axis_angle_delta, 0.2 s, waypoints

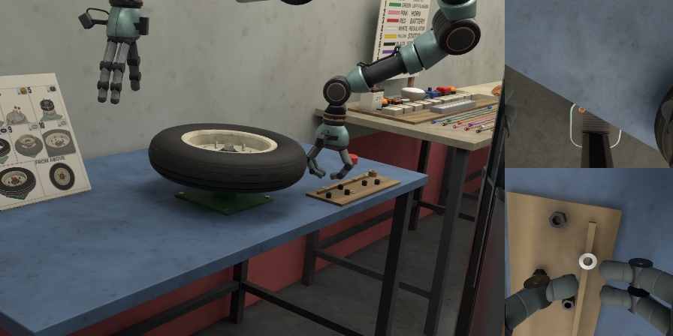R 251 -440 44, 0 0 -100, 95 -31 0, 15, tips 0 -17 129, 12 16 130, -12 16 130. L 637 90 315, 0 0 -100, 0 -100 0, 126, tips 0 75 145, 12 -74 147, -12 -74 147. Base. Camera 242 1267 528, 12 -96 -27, -99 -15 9

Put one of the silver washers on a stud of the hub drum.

right position: 0.0 0.1 -0.3; gripper: 1.6; thumb: 0.0 0.0 0.0; index: 0.0 0.0 0.0; middle: 0.0 0.0 0.0
left position: 0.0 0.0 0.0
base: 0.0 0.0 0.0
